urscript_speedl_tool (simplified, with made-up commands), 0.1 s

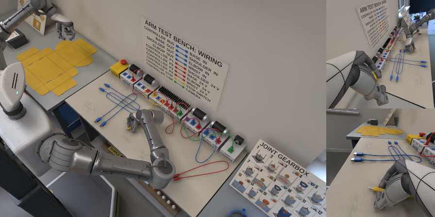R -192 1254 817, -43 87 -23, -47 0 88, 1, tips 18 38 122, 19 63 124, 7 47 80, -11 43 72. L -551 937 1222, 0 94 -35, -100 0 1, 10, tips 17 -32 122, 18 -70 124, 7 -47 80, -11 -43 71. Base. Camera 2058, 0 79 61, 100 0 0

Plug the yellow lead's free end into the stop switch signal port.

right: speedl(in_tool([0.037, 0.004, -0.049, 0.00, 0.00, 0.00]), a=5)
right: rq_move(255)
right: set_thumb([0.020, 0.121, -0.069])
right: set_index([0.028, -0.109, -0.080])
right: set_middle([0.000, 0.000, -0.020])
right: set_ring([0.000, 0.000, -0.010])
left: speedl(in_tool([0.000, 0.000, 0.000, 0.00, 0.00, 0.00]), a=5)
left: rq_move(231)
left: set_thumb([0.000, 0.000, 0.000])
left: set_index([0.000, 0.000, 0.000])
left: set_middle([0.000, 0.000, 0.000])
left: set_ring([0.000, 0.000, 0.000])
set_base([0.000, 0.000, 0.00])
